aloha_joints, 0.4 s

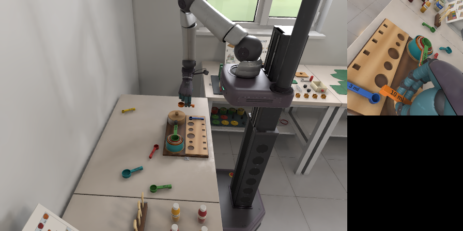R joints 33 63 -16 111 -122 -52 -3, 298 -147 119, 0 0 -100, 10 99 0, 8, tips 15 36 124, 23 59 125, 6 58 125, -10 41 57, -22 41 51. Torso joints 889. Base. Camera 348 966 845, 2 -81 -59, -100 -4 2
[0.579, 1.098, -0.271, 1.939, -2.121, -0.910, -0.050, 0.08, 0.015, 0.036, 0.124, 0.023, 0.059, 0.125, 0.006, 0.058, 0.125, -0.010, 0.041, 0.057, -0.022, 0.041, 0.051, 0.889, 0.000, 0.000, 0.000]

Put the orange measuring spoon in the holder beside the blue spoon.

[0.628, 1.238, -0.160, 2.076, -1.960, -0.691, -0.358, 0.00, 0.016, 0.045, 0.121, 0.023, 0.055, 0.124, 0.006, 0.054, 0.123, -0.010, 0.041, 0.056, -0.021, 0.041, 0.052, 0.889, 0.000, 0.000, 0.000]
